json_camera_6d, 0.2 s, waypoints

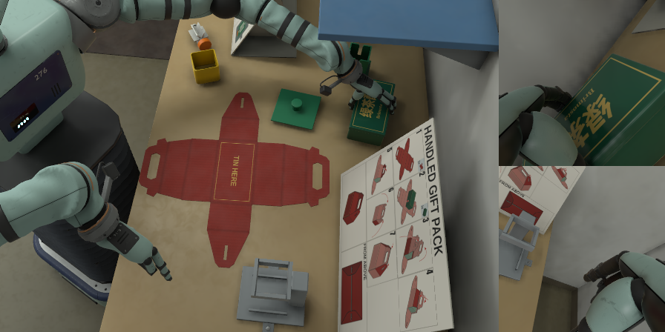R -176 162 843, 2 51 86, 82 48 -30, 60, tips 13 -10 103, 13 88 104, 5 37 63. L 317 -151 1307, 18 55 82, -93 -17 32, 81, tips 14 6 103, 18 -97 98, 3 -94 101. Base. Camera 1090, -2 -51 -86
{"right": {"position": [-0.176, 0.162, 0.843], "rotation": [0.570, -0.712, 0.410, 0.822, 0.483, -0.302], "gripper": 0.060, "thumb": [0.013, -0.010, 0.103], "index": [0.013, 0.088, 0.104], "middle": [0.005, 0.037, 0.063]}, "left": {"position": [0.317, -0.151, 1.307], "rotation": [-0.317, 0.819, -0.478, -0.931, -0.171, 0.324], "gripper": 0.081, "thumb": [0.014, 0.006, 0.103], "index": [0.018, -0.097, 0.098], "middle": [0.003, -0.094, 0.101]}, "base": [0.000, 0.000, 0.000]}

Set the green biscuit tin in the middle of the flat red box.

{"right": {"position": [-0.176, 0.162, 0.843], "rotation": [0.570, -0.712, 0.410, 0.822, 0.484, -0.301], "gripper": 0.060, "thumb": [0.013, -0.010, 0.103], "index": [0.013, 0.089, 0.104], "middle": [0.005, 0.037, 0.062]}, "left": {"position": [0.317, -0.151, 1.307], "rotation": [-0.315, 0.820, -0.477, -0.931, -0.171, 0.321], "gripper": 0.074, "thumb": [0.014, -0.010, 0.105], "index": [0.018, -0.082, 0.103], "middle": [0.003, -0.086, 0.102]}, "base": [0.000, 0.000, 0.000]}
